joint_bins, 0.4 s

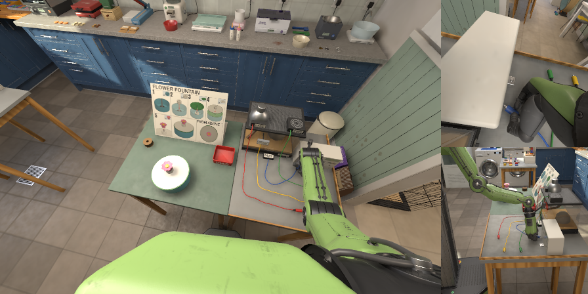R joints 22 18 53 -69 112, 528 -371 5, 35 28 -89, -33 -86 -40, 2, tips 17 33 107, 18 57 107, 7 44 75, -10 40 66. Torso joints 877. Base. Camera 118 7 798, 54 5 -84, 10 -100 0

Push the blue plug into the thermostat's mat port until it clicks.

125 128 134 125 129 1 129 132 127 129 126 127 128 128 124 128 128 125 128 128 128 128
